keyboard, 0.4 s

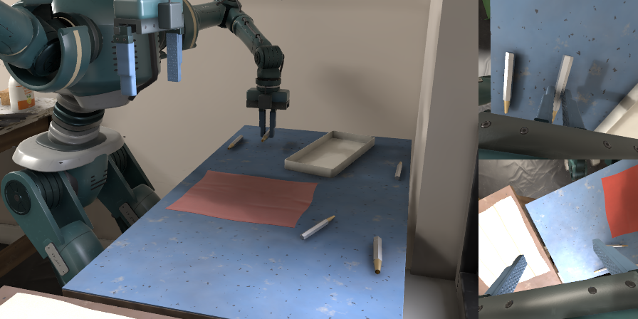R -128 162 851, 0 100 0, 44 0 90, 110. L 82 437 1535, 1 100 -1, 96 -1 -27, 14. Base. Camera 475, 0 32 95, 100 -1 0

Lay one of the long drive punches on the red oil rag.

L> a18 r29 s63 x14
